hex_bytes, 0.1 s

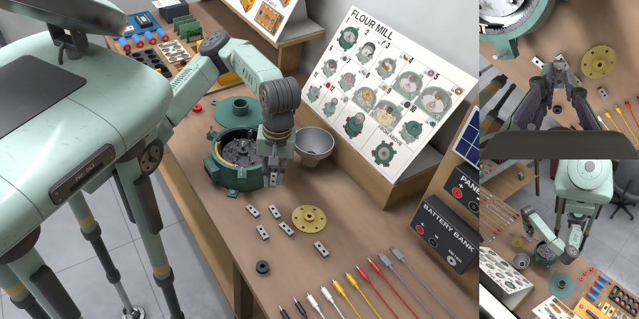R 80 722 645, 1 100 -1, 99 -1 -14, 16. Base. Camera 1651, 0 71 70, 100 0 0

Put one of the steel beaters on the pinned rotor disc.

9257607A48098038B1FFF800800800
